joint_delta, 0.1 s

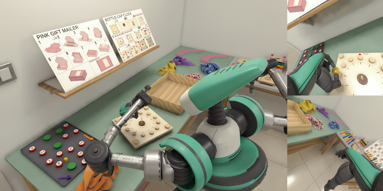R joints 125 138 -66 125 -100 95 -151, 223 -587 207, 1 2 -100, 65 -76 -1, 96, tips 15 -12 123, 21 106 124, 4 106 125, -13 107 122, -28 104 102. L joints 100 46 -71 123 55 -101 100, 531 111 129, 9 -19 -98, -88 -47 1, 12, tips 17 -28 107, 18 -65 108, 6 -45 63, -10 -43 56, -22 -42 51. Torso joints 130. Base. Camera -158 595 824, 64 -54 -55, -64 -77 1

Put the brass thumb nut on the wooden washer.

R500500500500501500500500t500500500 L504402486458479467538488t500495498i501506497m500500501r500500500l500500500 B500500500
